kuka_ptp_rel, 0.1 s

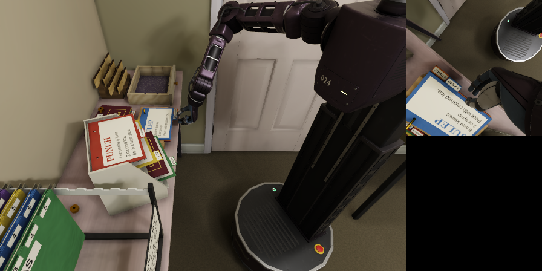R joints 65 70 -111 101 41 -43 -96, 425 -393 807, 77 -34 -54, -50 22 -84, 12, tips 13 27 104, 19 52 106, 5 52 105, -8 33 56, -18 33 50. Torso joints 722. Base. Camera 662 337 1466, -31 -64 -70, -91 41 3

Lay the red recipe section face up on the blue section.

PTP_REL {A1 1.00, A2 0.36, A3 0.05, A4 1.08, A5 0.77, A6 -0.71, A7 -1.40}
GRIP(12.6)
